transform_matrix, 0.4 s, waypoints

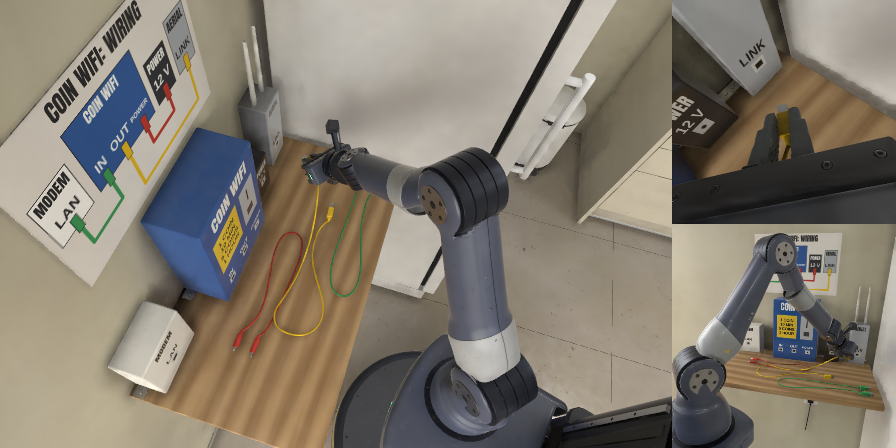R 619 -275 79, 70 -25 -67, -34 -94 0, 14. Camera 232 288 988, 23 -43 -87, -84 -53 4
matrix: 0.630 -0.339 0.699 0.619 -0.225 -0.941 -0.253 -0.275 0.743 0.002 -0.669 0.079; gripper: 0.014

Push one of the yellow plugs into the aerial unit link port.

matrix: 0.572 0.037 0.819 0.665 0.001 -0.999 0.044 -0.304 0.820 -0.025 -0.572 0.072; gripper: 0.005
